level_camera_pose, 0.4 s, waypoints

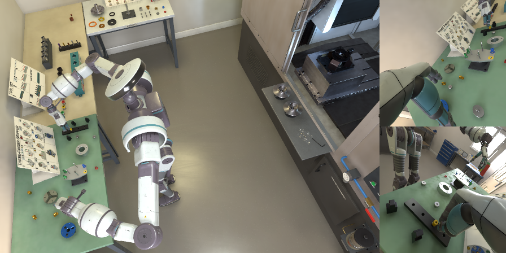R -1020 1742 1120, 0 100 -1, 51 -1 -86, 0, tips 21 45 154, 25 65 155, 9 54 93. L -780 1610 466, -1 100 0, 95 1 -31, 119, tips 21 14 152, 30 -130 154, 6 -130 154. Base. Camera 1805, -4 84 53, 100 5 0
R245935530500600499551499414000t500500500i500500500m500500500 L305903366499600500595501469119t500500500i500500500m500500500 B500500500

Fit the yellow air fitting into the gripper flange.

R247941531499600500551500414018t501486499i498520500 L305902366
